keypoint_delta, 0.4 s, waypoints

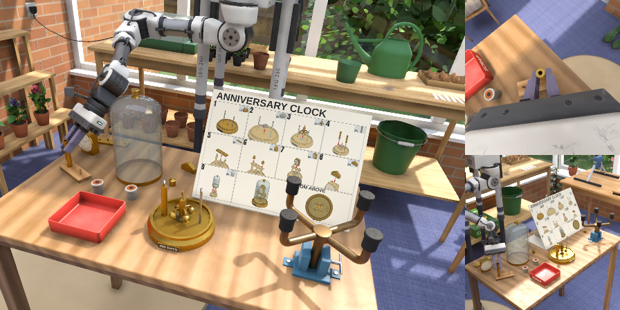R -425 490 831, -49 71 -51, -72 -1 69, 14. Base. Camera 567, 4 50 87, 100 -9 0

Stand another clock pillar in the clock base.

R500456492495499507513499487
